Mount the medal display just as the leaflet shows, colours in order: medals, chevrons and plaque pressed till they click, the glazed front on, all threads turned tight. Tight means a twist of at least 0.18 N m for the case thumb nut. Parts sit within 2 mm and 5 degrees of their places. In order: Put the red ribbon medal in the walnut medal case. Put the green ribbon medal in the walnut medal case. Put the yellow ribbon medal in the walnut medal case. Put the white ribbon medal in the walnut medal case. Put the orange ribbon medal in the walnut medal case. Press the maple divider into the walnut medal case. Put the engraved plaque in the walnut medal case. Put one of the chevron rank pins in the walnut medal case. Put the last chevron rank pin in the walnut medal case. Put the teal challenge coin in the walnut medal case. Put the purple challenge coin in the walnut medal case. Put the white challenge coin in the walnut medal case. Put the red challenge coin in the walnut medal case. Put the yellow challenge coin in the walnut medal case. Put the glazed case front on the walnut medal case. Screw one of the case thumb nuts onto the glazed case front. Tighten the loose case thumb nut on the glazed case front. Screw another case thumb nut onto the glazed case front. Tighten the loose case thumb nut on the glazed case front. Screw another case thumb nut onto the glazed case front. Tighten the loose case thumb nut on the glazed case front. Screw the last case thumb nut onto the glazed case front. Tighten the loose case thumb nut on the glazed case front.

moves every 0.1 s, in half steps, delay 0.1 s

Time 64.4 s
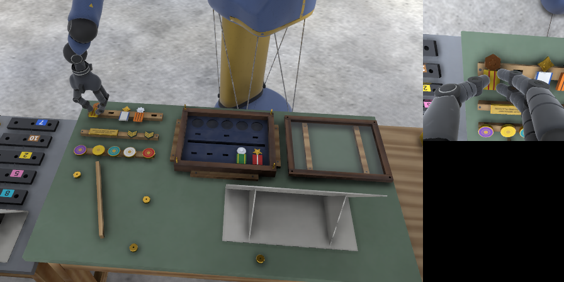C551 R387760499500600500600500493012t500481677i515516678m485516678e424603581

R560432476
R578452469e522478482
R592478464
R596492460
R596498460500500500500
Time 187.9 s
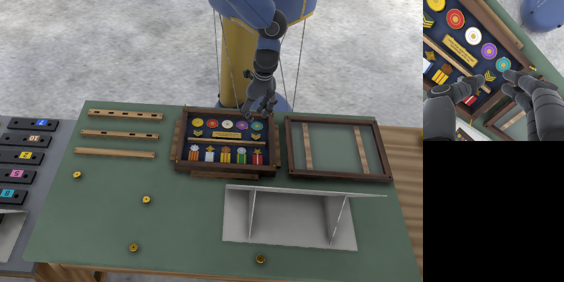C551 R545745476498600500579501562033t500472676i515527678m485527678e469596527

R601494482499464498500
R601494482499464498500e568514452
R600494480498464496500e545538448
R596496480498464496500e545542448
R597496479499464498500e552542449
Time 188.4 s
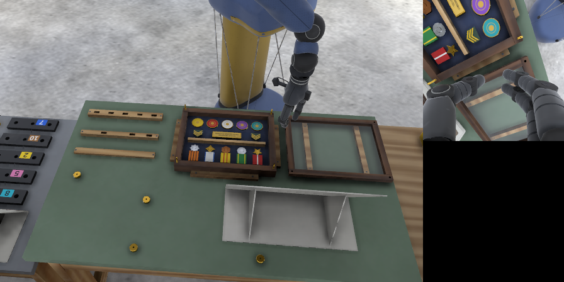C551 R573744470499600499552501585033t500472676i515527678m485527678e491596514

R601496482499462498500e557546448
R601496482499462498500e561542453
R601496482499464498500e563540456
R599496483499464498500e575528466
R595496483499466498500e578522472
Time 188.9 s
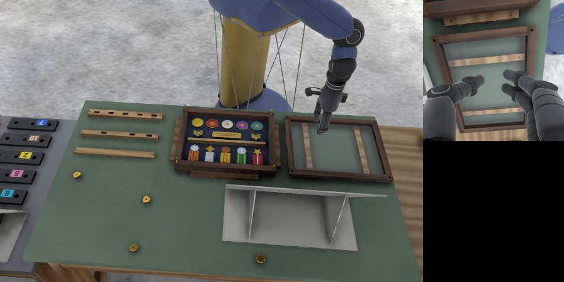C551 R601744464499600499519501598033t500472676i515527678m485527678e509606502

R581494488499480498500e558530473
R558496490e541528479
R529498496
R510496502
hold
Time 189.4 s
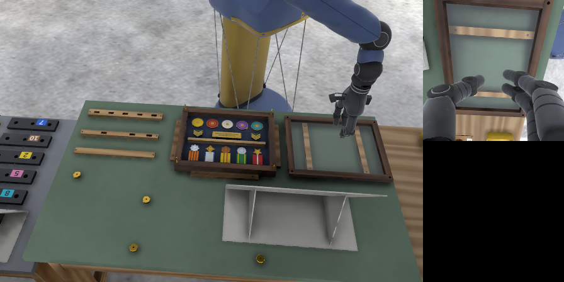C551 R617744461499600499506501600033t500472676i515527678m485527678e524610497

hold
hold
R501498502t500486504i500514503m500513503
Rt500456503i500543503m500539502
Rt500429491i500572492m500566494
